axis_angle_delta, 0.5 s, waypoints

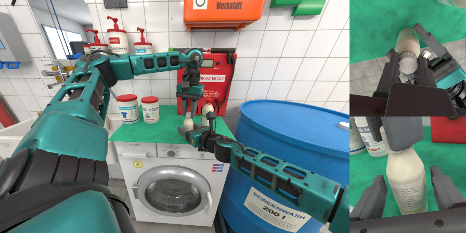R 442 370 58, 23 96 -17, 97 -23 0, 65. L 440 364 132, 1 0 -100, 34 -94 0, 26. Camera 100 69 338, 59 67 -44, 75 -66 0

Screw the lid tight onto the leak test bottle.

right position: -0.1 -0.6 0.0; rotation: -0.64 -0.13 0.75 0.1
left position: 0.1 0.6 1.7; rotation: -0.63 0.76 -0.17 0.2; gripper: 0.0
